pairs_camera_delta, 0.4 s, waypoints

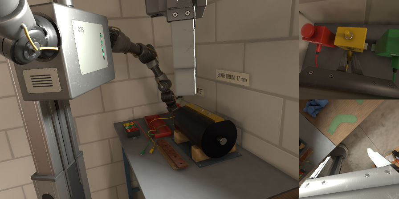R 49 -33 268, 9 96 26, -21 28 -94, 110. L 208 116 1489, 42 66 62, 31 54 -78, 14. Base. Camera 577, -9 -96 -26

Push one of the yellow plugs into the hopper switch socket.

R: position x=+0 y=+0 z=+0 | L: position x=+14 y=-4 z=+4 rotation rx=+0.1 ry=+0.0 rz=-0.4 grip=-14 | base forward=+0 left=+0 turn_left=+0.0
